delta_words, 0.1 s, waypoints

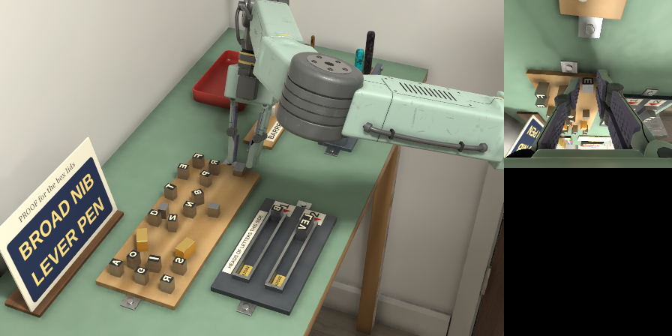R -8 847 1116, -14 89 -43, 95 0 -31, 24. Base. Camera 1685, 1 62 79, 100 -1 0

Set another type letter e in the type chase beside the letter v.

R down 4 cw 1
